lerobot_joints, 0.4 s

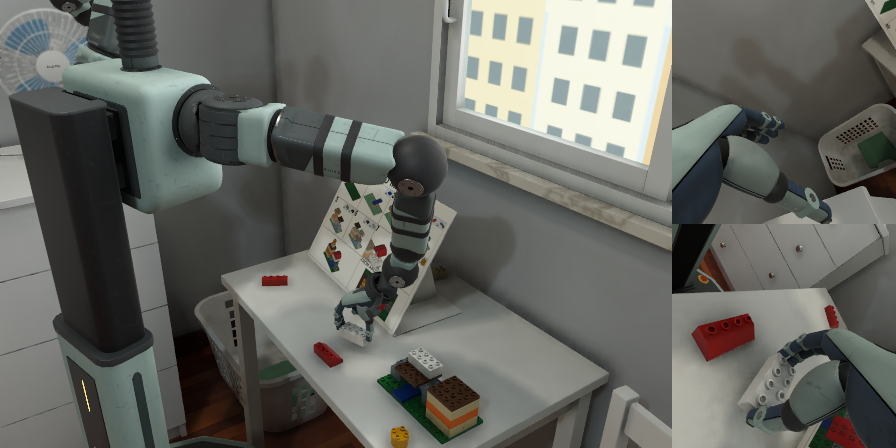R joints 85 66 35 103 14 -20 -152, 289 -285 42, 0 1 -100, -5 100 1, 58, tips 13 4 105, 20 75 105, 6 75 105, -9 34 51. L joints 157 -10 -96 140 -73 -27 -46, 277 387 466, 0 0 -100, -100 0 0, 81, tips 13 10 103, 18 -89 104, 3 -90 105, -11 -90 102. Torso joints 800. Base. Camera -512 -960 792, 67 60 -43, 67 -75 -1
{"right_j1.pos": 84.9, "right_j2.pos": 66.4, "right_j3.pos": 35.1, "right_j4.pos": 102.9, "right_j5.pos": 13.9, "right_j6.pos": -20.0, "right_j7.pos": -151.6, "right_grip.pos": 72, "right_thumb_x.pos": 12.8, "right_thumb_y.pos": 4.5, "right_thumb_z.pos": 104.6, "right_index_x.pos": 20.3, "right_index_y.pos": 75.4, "right_index_z.pos": 105.3, "right_middle_x.pos": 5.6, "right_middle_y.pos": 75.4, "right_middle_z.pos": 105.3, "right_ring_x.pos": -8.7, "right_ring_y.pos": 34.1, "right_ring_z.pos": 51.1, "left_j1.pos": 156.7, "left_j2.pos": -10.0, "left_j3.pos": -96.1, "left_j4.pos": 140.0, "left_j5.pos": -73.2, "left_j6.pos": -26.8, "left_j7.pos": -45.6, "left_grip.pos": 100, "left_thumb_x.pos": 12.6, "left_thumb_y.pos": 10.3, "left_thumb_z.pos": 103.3, "left_index_x.pos": 17.7, "left_index_y.pos": -89.0, "left_index_z.pos": 104.3, "left_middle_x.pos": 3.3, "left_middle_y.pos": -89.5, "left_middle_z.pos": 105.3, "left_ring_x.pos": -10.5, "left_ring_y.pos": -90.1, "left_ring_z.pos": 102.1, "t1.pos": 799.6, "forward.pos": 0.0, "left.pos": 0.0, "turn_left.pos": 0.0}

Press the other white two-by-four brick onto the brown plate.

{"right_j1.pos": 105.5, "right_j2.pos": 87.1, "right_j3.pos": 31.7, "right_j4.pos": 110.4, "right_j5.pos": 33.7, "right_j6.pos": -20.8, "right_j7.pos": -155.9, "right_grip.pos": 54, "right_thumb_x.pos": 13.7, "right_thumb_y.pos": 25.3, "right_thumb_z.pos": 102.9, "right_index_x.pos": 19.3, "right_index_y.pos": 65.2, "right_index_z.pos": 105.3, "right_middle_x.pos": 5.3, "right_middle_y.pos": 63.6, "right_middle_z.pos": 104.1, "right_ring_x.pos": -8.7, "right_ring_y.pos": 34.6, "right_ring_z.pos": 49.5, "left_j1.pos": 156.7, "left_j2.pos": -10.0, "left_j3.pos": -96.1, "left_j4.pos": 140.0, "left_j5.pos": -73.2, "left_j6.pos": -26.8, "left_j7.pos": -45.6, "left_grip.pos": 100, "left_thumb_x.pos": 12.6, "left_thumb_y.pos": 10.3, "left_thumb_z.pos": 103.3, "left_index_x.pos": 17.7, "left_index_y.pos": -89.0, "left_index_z.pos": 104.3, "left_middle_x.pos": 3.3, "left_middle_y.pos": -89.5, "left_middle_z.pos": 105.3, "left_ring_x.pos": -10.5, "left_ring_y.pos": -90.1, "left_ring_z.pos": 102.1, "t1.pos": 799.5, "forward.pos": 0.0, "left.pos": 0.1, "turn_left.pos": 0.0}
